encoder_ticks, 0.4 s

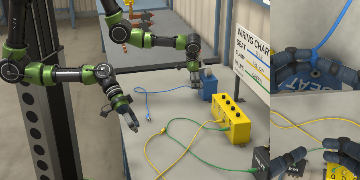R joints -16 -24 114 -54 -62 -80, 434 -219 133, 48 1 -88, -45 86 -23, 24, tips 0 -21 130, 12 19 130, -12 20 130. L joints 14 11 74 -20 -87 -79, 523 326 53, 17 -29 -94, -37 87 -33, 5, tips 0 9 126, 12 -13 130, -12 -12 131. Torso joints 827. Base. Camera 873 -1230 849, -35 82 -45, 93 37 -5
1864,1780,3339,1438,1345,1136,24,0,-21,130,12,19,130,-12,20,130,2211,2175,2895,1815,1057,1153,5,0,9,126,12,-13,130,-12,-12,131,827,0,0,2048

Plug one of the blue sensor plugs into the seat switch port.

1863,1785,3336,1438,1342,1135,24,0,-21,130,12,20,130,-12,19,130,2215,2197,2867,1814,1069,1156,0,0,-1,119,12,0,123,-12,1,123,827,0,0,2048
